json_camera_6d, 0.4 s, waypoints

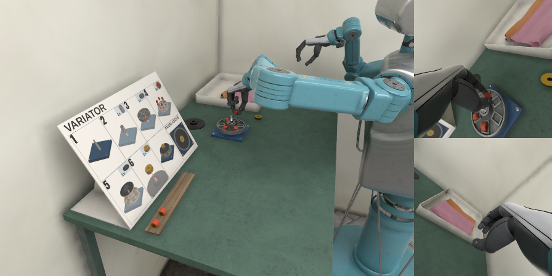R 430 -345 1307, -29 71 64, -79 -55 27, 24, tips 15 27 124, 21 66 125, 4 66 125. L 115 -107 1144, 0 86 50, 79 31 -53, 3, tips 16 -34 124, 16 -58 126, 7 -45 62. Base. Camera 565, 0 -86 -50
{"right": {"position": [0.430, -0.345, 1.307], "rotation": [-0.546, 0.426, -0.721, -0.788, -0.554, 0.269], "gripper": 0.024, "thumb": [0.015, 0.027, 0.124], "index": [0.021, 0.066, 0.125], "middle": [0.004, 0.066, 0.125]}, "left": {"position": [0.115, -0.107, 1.144], "rotation": [0.613, -0.398, 0.682, 0.790, 0.308, -0.530], "gripper": 0.003, "thumb": [0.016, -0.034, 0.124], "index": [0.016, -0.058, 0.126], "middle": [0.007, -0.045, 0.062]}, "base": [0.000, 0.000, 0.000]}

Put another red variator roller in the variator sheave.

{"right": {"position": [0.430, -0.346, 1.307], "rotation": [-0.545, 0.421, -0.725, -0.788, -0.553, 0.271], "gripper": 0.025, "thumb": [0.015, 0.027, 0.124], "index": [0.021, 0.066, 0.125], "middle": [0.004, 0.065, 0.125]}, "left": {"position": [0.115, -0.088, 1.155], "rotation": [0.606, -0.399, 0.689, 0.796, 0.304, -0.524], "gripper": 0.001, "thumb": [0.017, -0.045, 0.121], "index": [0.018, -0.047, 0.121], "middle": [0.007, -0.045, 0.062]}, "base": [0.000, 0.000, 0.000]}
